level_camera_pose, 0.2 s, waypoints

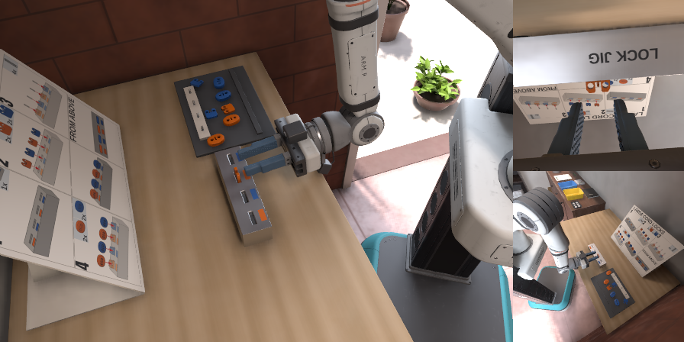R -46 585 497, -95 10 -30, 31 1 -95, 31. Base. Camera 664, -4 78 63, 100 5 0
R488646374405510470531501405031 B500500500

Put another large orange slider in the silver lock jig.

R489641377409525467534501406031
